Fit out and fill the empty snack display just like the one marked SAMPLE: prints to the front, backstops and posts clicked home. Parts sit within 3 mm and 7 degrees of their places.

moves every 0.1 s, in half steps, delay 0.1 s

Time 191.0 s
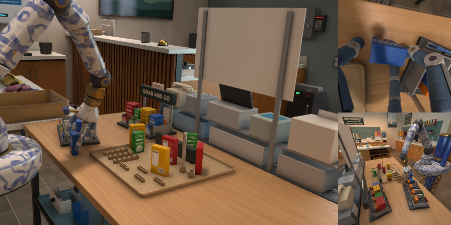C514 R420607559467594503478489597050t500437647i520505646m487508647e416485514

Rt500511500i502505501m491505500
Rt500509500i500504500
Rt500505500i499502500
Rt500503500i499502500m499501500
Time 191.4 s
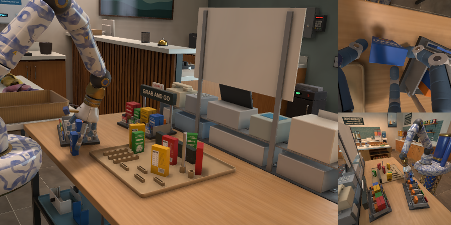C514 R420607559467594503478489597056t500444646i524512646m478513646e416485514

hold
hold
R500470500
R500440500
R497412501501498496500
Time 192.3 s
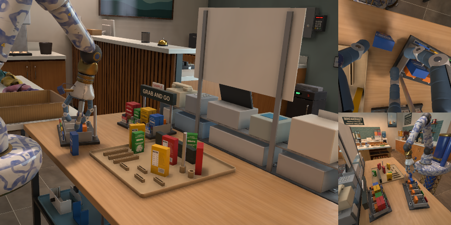C514 R419589559478598501469492595056t500446647i523513646m477513646e400475507

R485522497503482475500
R496518499501492491500
R498506499499498497500
R498500499
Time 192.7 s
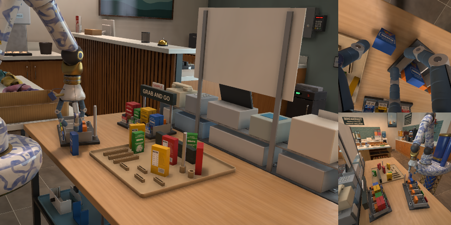C514 R416592558500600500453499588056t500446647i523513646m477513646e392472506

R500500500
Rt500496500i492495501m508495501
hold
Ri492495500m508495500
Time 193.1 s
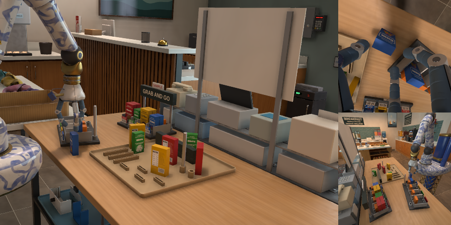C514 R416592558500600500453500588052t500444647i520512647m480512647e392472506

Ri495497499m505497499
hold
hold
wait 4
R500520500
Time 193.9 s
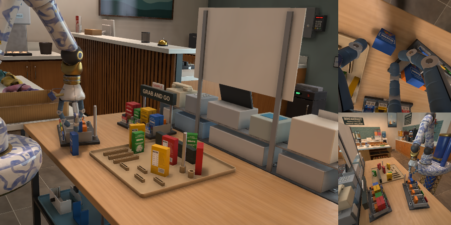C514 R416592558500600500453500589044t500442647i514508647m486508647e392472506

R501538498
R501536498
R501526498
R500512500
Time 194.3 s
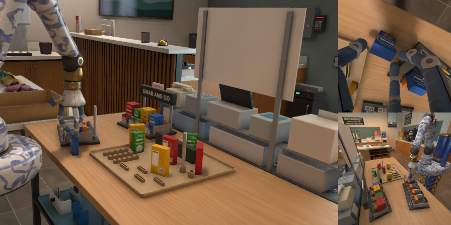C514 R416597558499600500453500588044t500442647i514508647m486508647e395474510

hold
R500500500
hold
Rt500513500i493496500m507496500
hold
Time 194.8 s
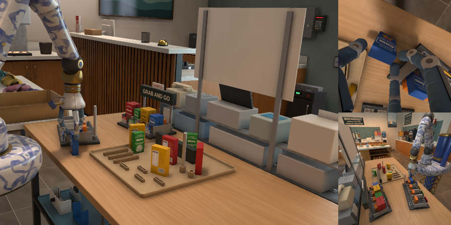C514 R416599558500600500453500588043t500442647i513508647m487508647e396474511

hold
Rt500507500i496497499m504497499
Rt500510499i495496498m505496498
Rt500513499i494494497m506494497
Rt500516498i493493496m507492496
Rt500517497i493491494m507491494
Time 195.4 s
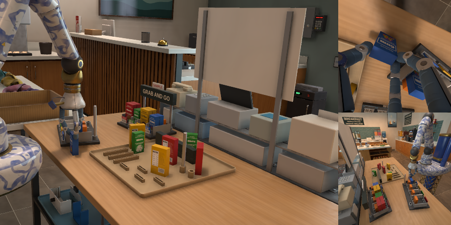C514 R416599558500600500453500589029t500452647i508506648m492506648e396474511

Rt500519496i493489493m507489493
hold
hold
R500474500
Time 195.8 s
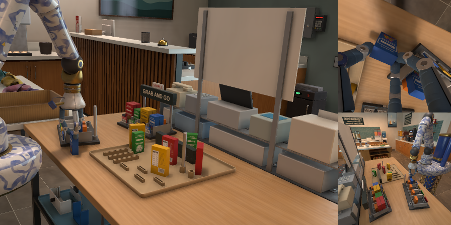C514 R416599558500600500453500588027t500454647i507506647m493506647e396474511

R499444502
R498414506
R496396512
R491388528500504500500
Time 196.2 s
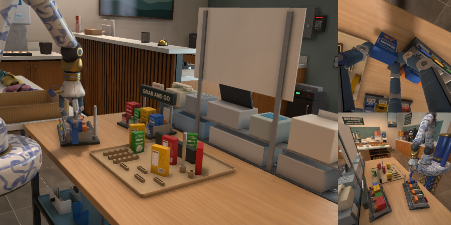C514 R416586559500600500454500589027t500454647i507506647m493506647e390471505

R483396542499506502500
R471426570499510502500
R462462593499512502500
R463504596499514502500
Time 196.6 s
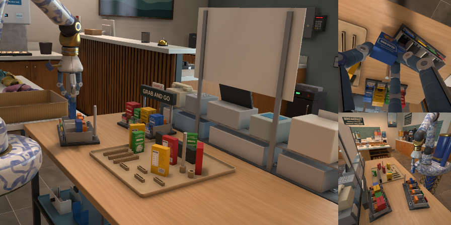C514 R411567570500600500459500591027t500454647i507506647m493506647e384469501

R469534580501512503500
R481552545
R491558516
R498556499501500498500
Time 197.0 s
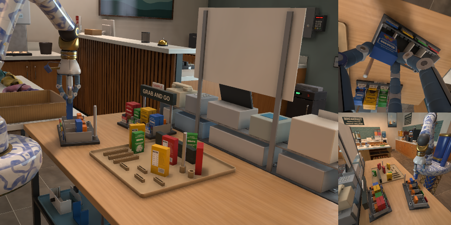C514 R406574583499600500465500594027t500454647i507506647m493506647e390474513

R501546498
R500526500
R500508500
hold
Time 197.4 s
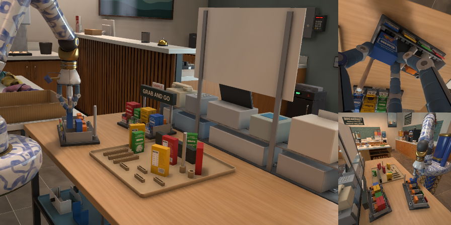C514 R406582583500600500465500594027t500454647i507506647m493506647e393476517

hold
R502512497
R506526495501500498500
R509536497
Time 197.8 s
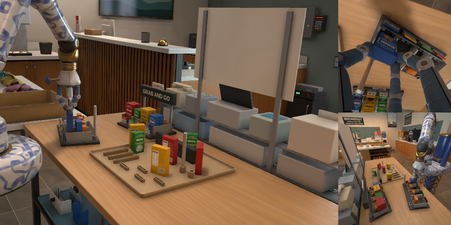C514 R406584583500600500465500594027t500454647i507506647m493506647e393476517

R509540501
R507536505
R503530502
R502526501
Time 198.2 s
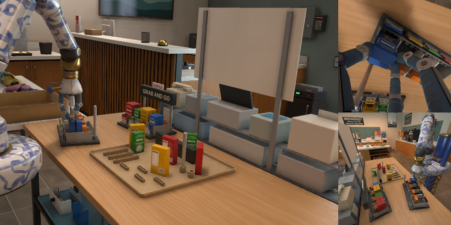C514 R408592584500600501464500593027t500454647i507506647m493506647e396479521

R501522498
R503512499
hold
R500500500
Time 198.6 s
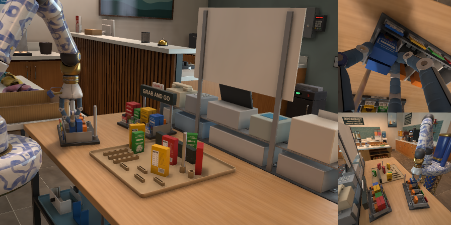C514 R408596584500600501465499593027t500454647i507506647m493506647e397480523

hold
Rt500488500i506503500m494504500
Rt500478499i507504500m493504500
Rt500475497
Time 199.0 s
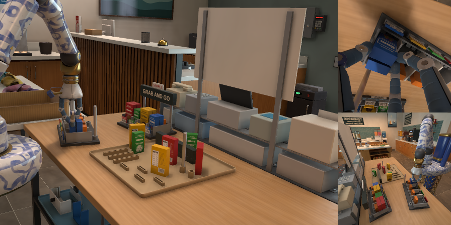C514 R408596584500600501465500594029t500452647i507506646m492506647e397480523

Rt500486498i505504500m494503500
Rt500503500i501501500m499500500
Rt500511502i499499500m501499500
Rt500510502
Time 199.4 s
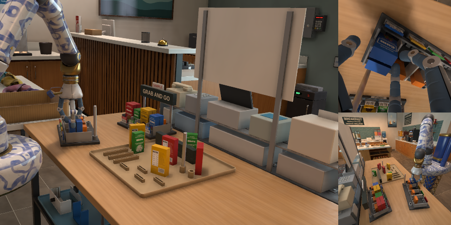C514 R408596584500600501465499594051t500434646i514510646m486510646e397480523

Rt500506501i498499500m502499500
hold
hold
R500494500
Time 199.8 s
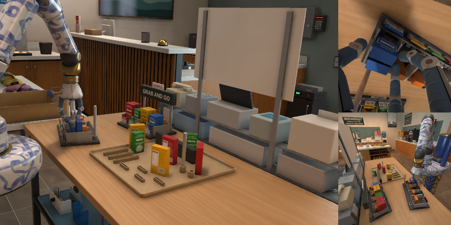C514 R408596584500600501465499594043t500442647i512509646m488509647e397480523

R501470498
R507440497500496500500
R527412489500480500500i501499500m499500500
R550406481500458500500m499499500
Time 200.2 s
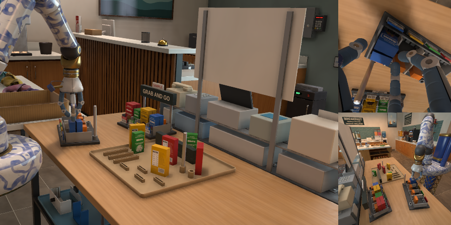C514 R409589583500600501464499593042t500442647i512509646m488509646e395478520

R578438469500434500500
R598474460500416500500
R608496456500408500500
R611500455500406500500
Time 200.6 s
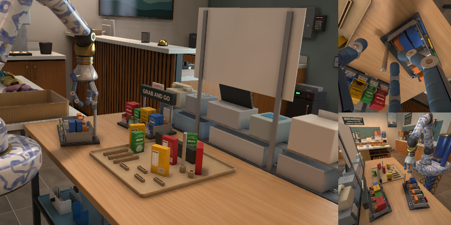C514 R426576576500600501422500562043t500442647i513508646m487508647e398475511

R609502454500406500500
R609504454501406498500
R608510453501406498500
R608518453501406498500
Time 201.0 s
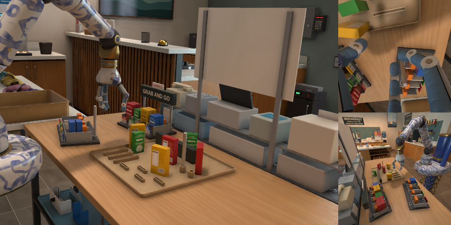C514 R449577566499600501400499499043t500442647i513508646m487508647e410479505

R602536458501412498500
R589554462501422498500
R558560477499448497500
R524556490499476497500
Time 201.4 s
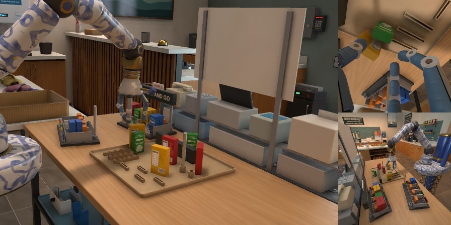C514 R469585558499600500418499442043t500442647i513508646m487508646e424487500

R504532498
hold
hold
R499500502501500498500
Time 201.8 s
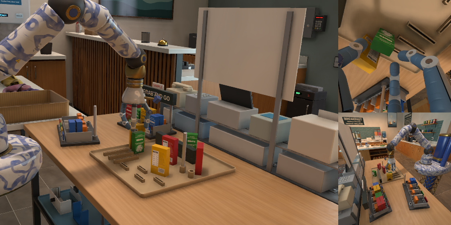C514 R471591557500600500422499438043t500442647i513508646m487508647e428491500

hold
hold
R502514501500498500500
R505530503500496500500
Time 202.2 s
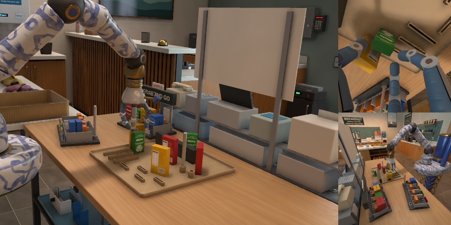C514 R471591557500600500422500438043t500442647i513508646m487508647e428491500

R503532502
R502524501
R498512499
hold
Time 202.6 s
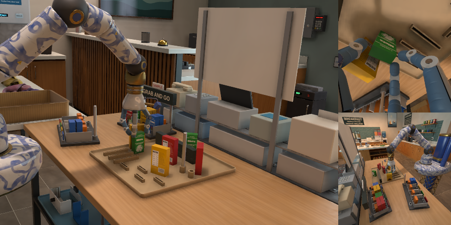C514 R472597558500600500423500437043t500442647i513508646m487508647e431494502

R500500500
hold
Rt500513500i494496500m506496500
hold
hold
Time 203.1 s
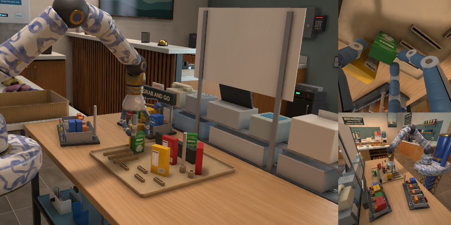C514 R472597558500600500423500437042t500443647i513508646m487507647e431494502

Rt500507499i496497499m505497499
Rt500510498i495496498m506496498
Rt500513497i494494497m507494497
Rt500515497i493493497m508492496
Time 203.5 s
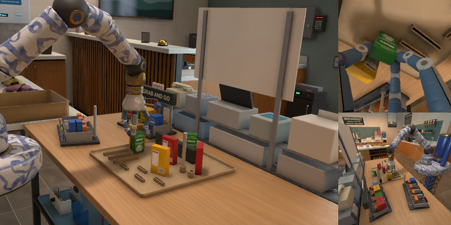C514 R472597558500600500423500437029t500452647i508506648m492506648e431494502

Rt500517496i492490495m508490494
Rt500518497i492489494m507488493
hold
hold
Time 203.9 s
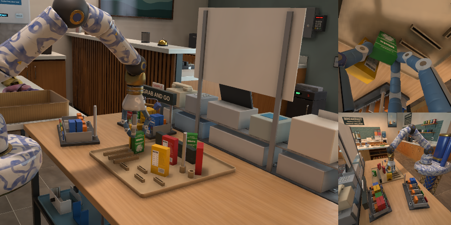C514 R472597558500600500423500437027t500454646i507506648m493506648e431494502

R500470500
R499438502
R496404502500502500500
R494382505500504500500
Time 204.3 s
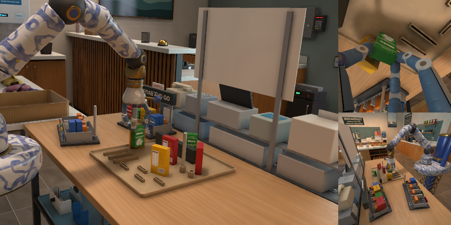C514 R471589558500600500423500437027t500453646i507506648m493506647e429491501

R490372510500510500500
R478374519499518502500
R457392534501534503500
R436414553501548503500
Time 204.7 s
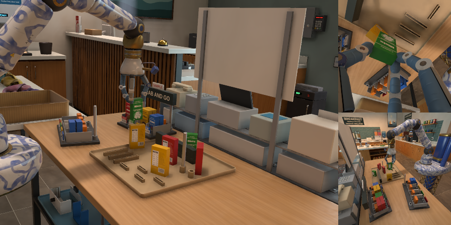C514 R469566560501600500418501443027t500453646i507506648m493506647e420483499

R416450569499564502500
R403482577498574503500
R396498581498580503500
R397500579499580502500
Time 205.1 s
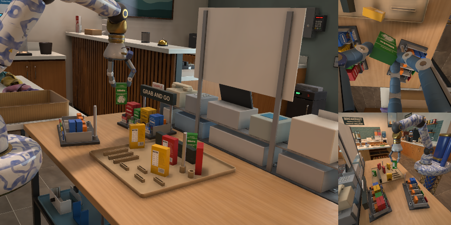C514 R450554575500600500400500490027t500453646i507506648m493506647e410479505

R396500581500580500500
R397502579502580501500
R396508581502580501500
R397514582500580500500
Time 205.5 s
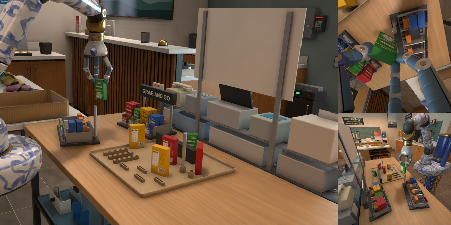C514 R428555592500600501412500547027t500453646i507506648m493506647e403479515

R398522580500578500500
R403536574502574501500
R419558561502562501500
R438576547502550501500
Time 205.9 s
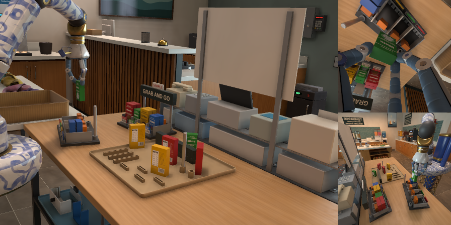C514 R407561608501600501449499586027t500453646i507506648m493506647e396483528

R467578526501528498500
R490572508501510498500
R501562498
R504550498502500501500
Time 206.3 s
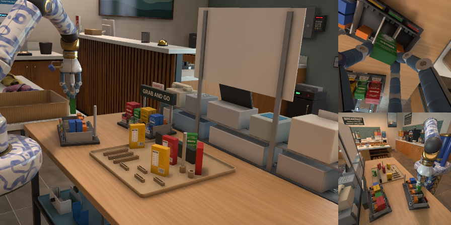C514 R401575613502600501465500594027t500453646i507506648m493506647e394488536

R501530498
hold
hold
hold
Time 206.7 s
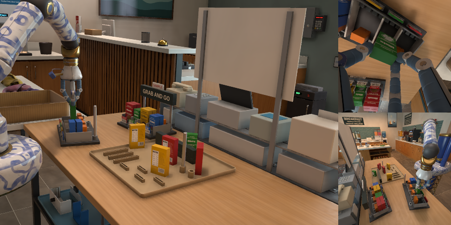C514 R401582613501600501465499594027t500453646i507506648m493506647e395490538

hold
R506512499503500502500
R509524497504500505500
R511534498
R510538500
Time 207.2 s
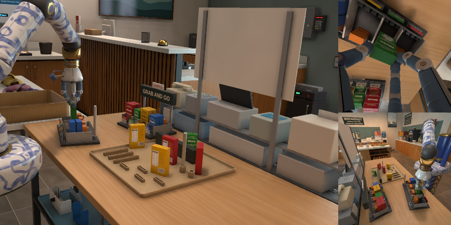C514 R401584613500600503465497594027t500453646i507506648m493506647e396490538

R506534502
R504528501
R503522499
R503516499
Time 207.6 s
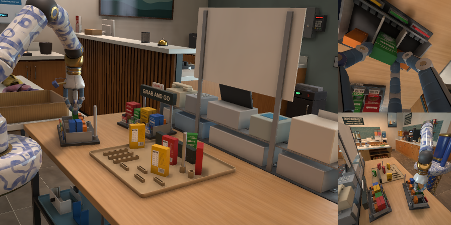C514 R403592613499600503465497594027t500453646i507506648m493506647e398493540

R502508501
R500504500
hold
hold
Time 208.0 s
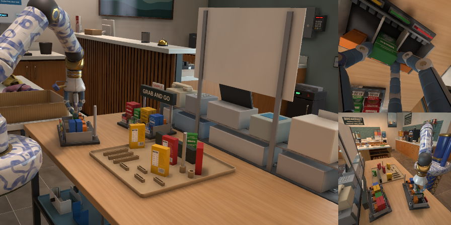C514 R404594614499600503465497594027t500453646i507506648m493506647e398494541

Rt500488500i507504500m493504500
Rt500478499
Rt500475498i507504500m493504500
Rt500486498i505503500m495503500
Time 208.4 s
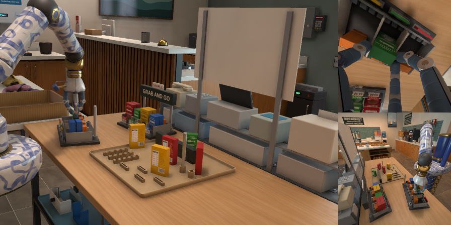C514 R404595614499600503465497594038t500444647i510507647m490507647e398494541

Rt500503500i501500500m499500500
Rt500511502i500499500
Rm501498500
Rt500506501
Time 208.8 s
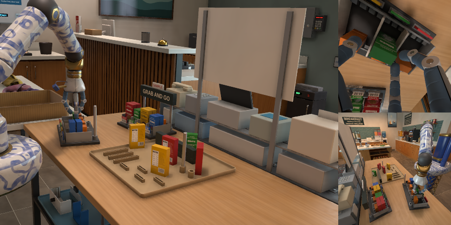C514 R404594614499600503465497594049t500436646i514509647m486509647e398494541

hold
hold
R501470498
R507438493500502500500
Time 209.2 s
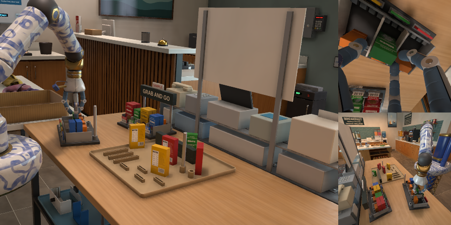C514 R404594613499600503465497594044t500442647i514508647m486508647e398494541

R529414472500508500500
R555412448500514500500
R576428429500520500500
R589446413497524501500
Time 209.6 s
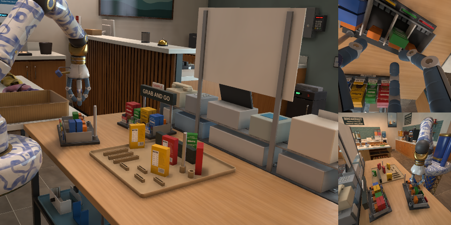C514 R411577606499600504472496596044t500442647i514508647m486508647e398486532

R594464407497526501500
R594474407497526501500
R596482406497526501500
R598488404497526501500
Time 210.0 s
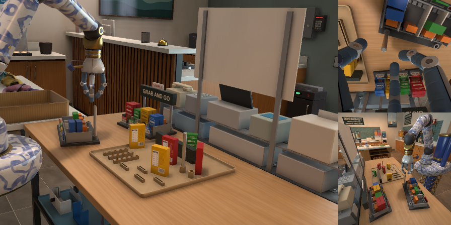C514 R430570587500600503490497599044t500442647i514508647m486508647e400479518

R599494403497526501500
R596496403498526499500
R595498405498526499500
R598500404498526499500
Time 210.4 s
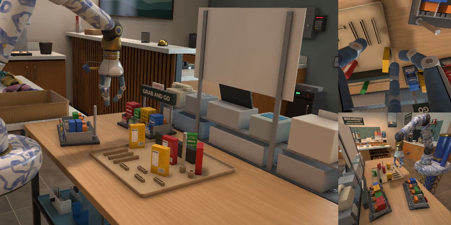C514 R448569569500600503507497600044t500442647i514508647m486508647e402476509

R596504406497526501500
R595506405497526501500
R595510405498526499500
R595514405497526498500
